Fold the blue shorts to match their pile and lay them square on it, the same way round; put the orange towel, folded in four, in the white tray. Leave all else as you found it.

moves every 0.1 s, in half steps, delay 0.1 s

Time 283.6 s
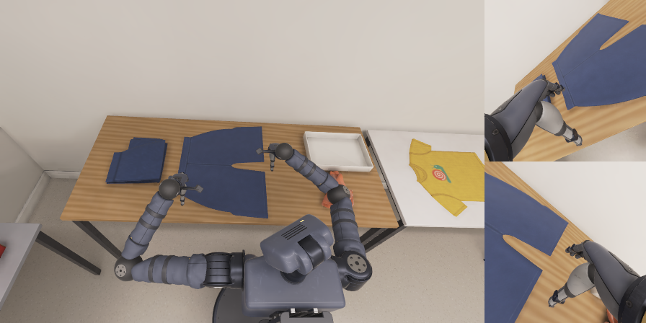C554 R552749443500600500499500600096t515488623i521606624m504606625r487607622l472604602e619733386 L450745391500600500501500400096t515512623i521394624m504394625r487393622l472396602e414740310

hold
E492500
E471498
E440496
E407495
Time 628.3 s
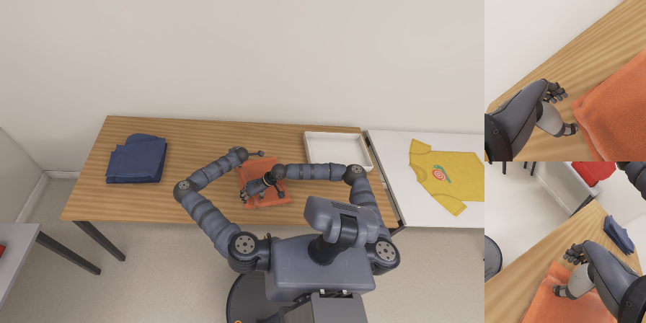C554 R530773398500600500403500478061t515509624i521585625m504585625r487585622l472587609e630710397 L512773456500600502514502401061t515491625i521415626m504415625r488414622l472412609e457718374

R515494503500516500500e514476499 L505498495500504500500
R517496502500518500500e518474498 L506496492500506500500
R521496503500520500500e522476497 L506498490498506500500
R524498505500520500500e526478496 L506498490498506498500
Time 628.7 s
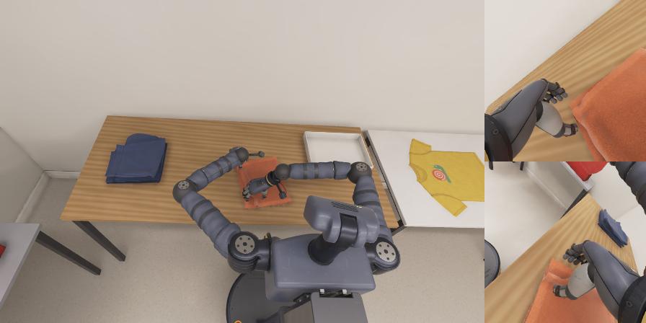C554 R533771399500600500401500489061t515509624i521585625m504585625r487585622l472587609e634705396 L513773455500600501511501401061t515491625i521415626m504415625r488414622l472413609e457718374

R526496508500520500500e521472495 L508500488498506500500
R531496510500522500500e527474494 L507500486500506500500
R533496509500524500500e531478493 L508500482500506500500
R533496511500524500500e527476492 L512500479500506500500
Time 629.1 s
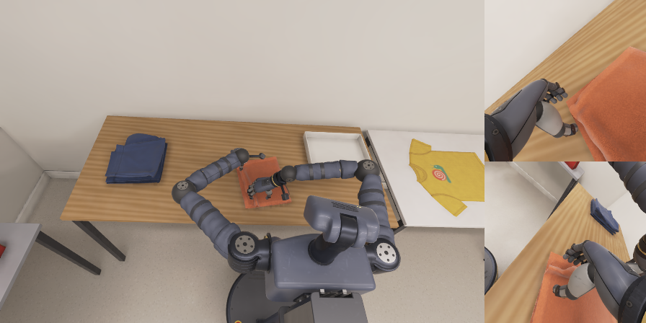C554 R539771401500600500400500504061t515509624i521585625m504585625r487585622l472587609e639700395 L515773453500600500506500400061t515491625i521415626m504415625r488414622l472413609e456717373

R536498513500524500500 L514502479500506500500
R536498516500524500500 L513502477500508500500
R537498518500526500500 L513500477500508500500
R537498518500526500500 L513502477500506500500
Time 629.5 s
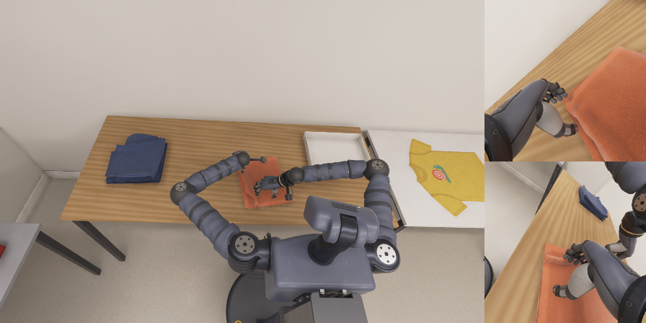C554 R546770403500600500402500520061t515509624i521585625m504585625r487585622l472587609e646696394 L517773449500600500502500400061t515491625i521415626m504415625r488414622l472413609e455718372

R537498518500526500500 L513502477500506498500
R533500519500526498500 L515502476499504496500
R529500520500524498500 L514504479499504496500
R526500523500524500500 L514504479501504496500
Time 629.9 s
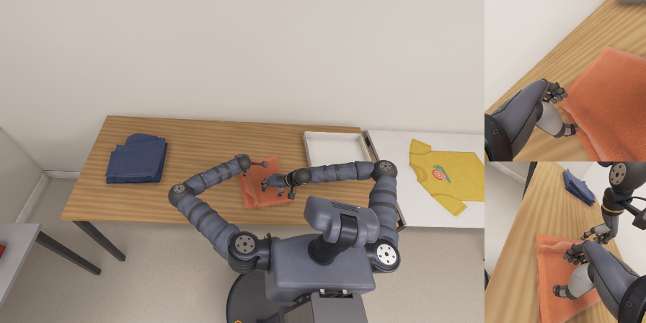C554 R554770408500600500409500541061t515509624i521585625m504585625r487585622l472587609e652695392 L520773443501600500497500400061t515491625i521415626m504415625r488414622l472413609e453718370

R524500523498524502500e517502494 L512504481501502496500
R522502526498524502500e513502495 L512504481501502496500
R519504531498524502500 L514504479499502496500
R518508533497522503500 L514506479499502496500
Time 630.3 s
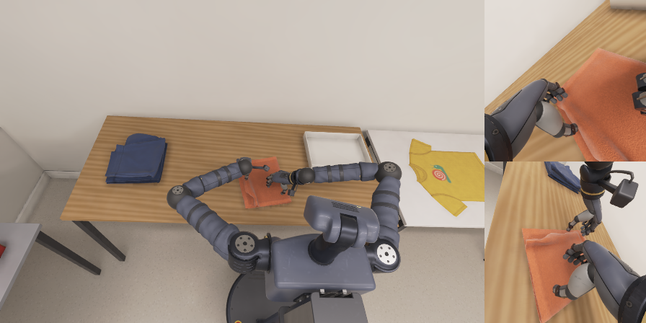C554 R560770413499600499418499557061t515509624i521585625m504585625r487585622l472587609e656696390 L523774439504600501495501400061t515491625i521415626m504415625r488414622l472413609e452719369

R517510537497520505500 L512506481501502496500e495496495
R515510538499520504500 L510506481501504496500e494498493
R513510538498520502500 L511504483499504496500
R513510538498518502500 L509506486499502496500
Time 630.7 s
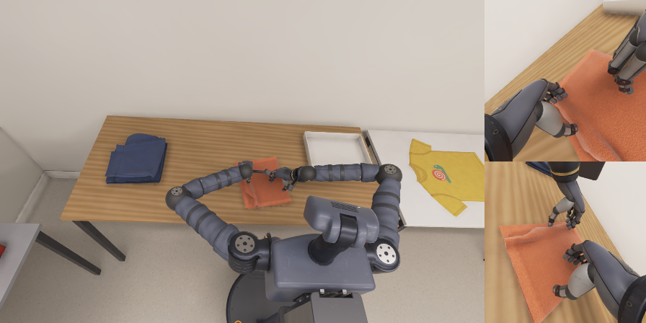C554 R563772421495600498428498570061t515509624i521585625m504585625r487585622l472587609e658699390 L526775434507600501493502400061t515491625i521415626m504415625r488414622l472413609e451719367

R511512539498516502500 L510506488
R511512539497516503500 L510506488500502498500
R510512537498516502500 L508504488500502498500
R508512537499516504500 L504504491
